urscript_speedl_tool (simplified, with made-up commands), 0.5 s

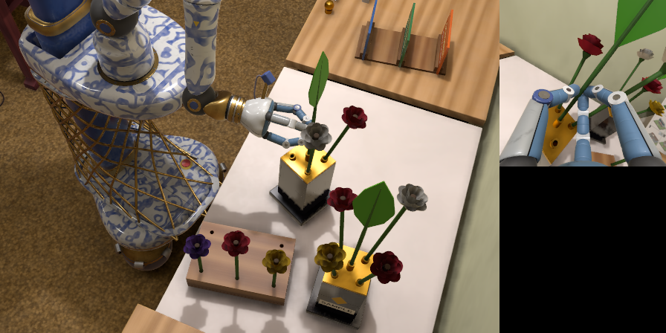R 125 951 697, 95 10 -29, -29 -2 -96, 6, tips 0 -14 146, 7 6 146, -8 5 145. Base. Camera 1239, 0 84 54, 100 0 0

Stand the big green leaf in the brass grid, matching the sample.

speedl(in_tool([-0.002, 0.003, 0.005, -0.22, 0.00, 0.02]), a=5)
rq_move(255)
set_thumb([0.000, 0.000, 0.000])
set_index([0.002, -0.001, 0.000])
set_middle([0.000, 0.000, 0.000])
set_base([0.000, 0.000, 0.000])
